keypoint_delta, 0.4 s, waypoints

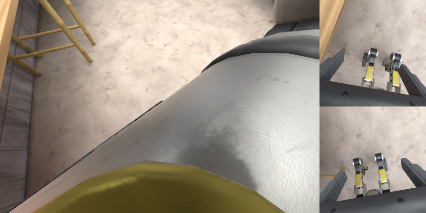R -132 26 285, 0 100 0, 79 0 62, 110. L -335 98 96, 0 100 0, 79 0 62, 110. Base. Head -38 69. Camera 1084, 0 93 36, 100 0 0

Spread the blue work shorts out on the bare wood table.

R499501501501499500501499500 L499501501501499500501499500 B545500499
